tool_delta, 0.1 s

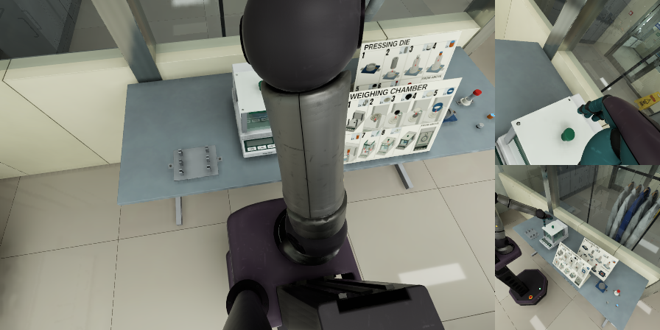R 67 514 550, -3 100 3, -61 -4 79, 96, tips 15 -12 123, 21 104 125, 4 106 125, -13 107 122, -29 105 102. Base. Camera 846, 0 90 43, 100 0 0

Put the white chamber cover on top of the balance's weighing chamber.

R513477487501500500500t500501500i500501500m500500500r500499500l500500500 B500500500
